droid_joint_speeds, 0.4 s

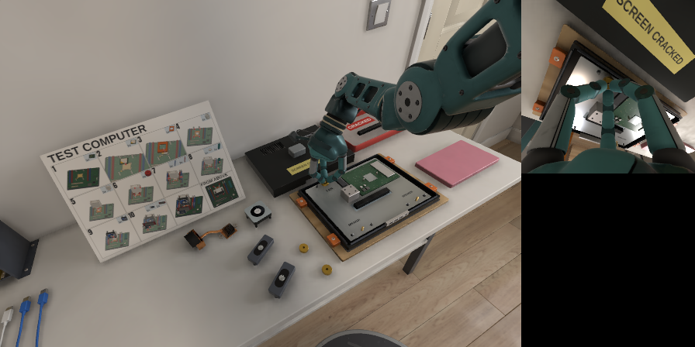R joints -30 30 46 36 -93 63, 409 267 55, 1 0 -100, 80 -60 0, 6, tips 0 -11 152, 10 6 152, -10 6 152. Torso joints 829. Base. Camera -113 183 559, 65 36 -67, 37 -92 -13

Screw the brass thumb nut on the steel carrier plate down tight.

[0.02, 0.03, -0.20, 0.06, 0.25, 0.05, 0.95, 0.000, 0.000, 0.000, 0.000, 0.000, 0.000, 0.002, 0.001, -0.002, -0.001, 0.000, 0.000, 0.000]
